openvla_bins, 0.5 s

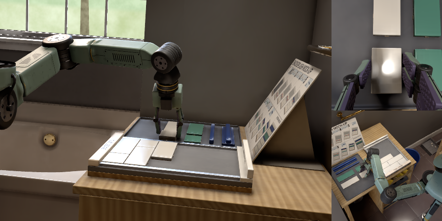R 9 55 1417, 3 82 57, 99 4 -11, 51. Base. Camera 360, 7 -98 -19

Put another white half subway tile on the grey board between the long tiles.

129 121 124 128 128 128 88 128 128 128
